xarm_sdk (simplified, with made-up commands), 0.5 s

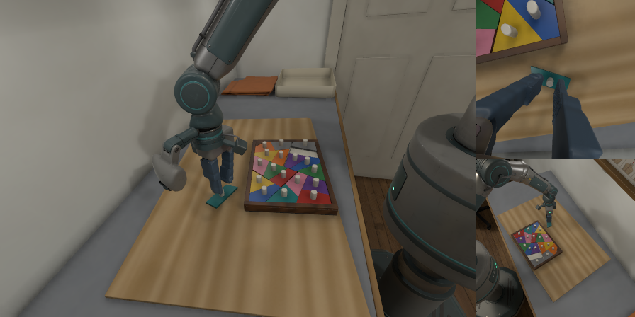R 525 335 55, 0 -1 -100, 0 100 -1, 23. Base. Camera 222 606 428, 52 -62 -59, -80 -59 -8
arm.set_servo_cartesian([524.8, 334.6, 55.3, -179.6, 0.1, -180.0])
arm.set_gripper_position(222)
base.move(0.0, 0.0, 0.0)

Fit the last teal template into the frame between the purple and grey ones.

arm.set_servo_cartesian([525.4, 332.2, 30.8, -180.1, 0.3, -179.9])
base.move(0.2, -0.1, 0.0)
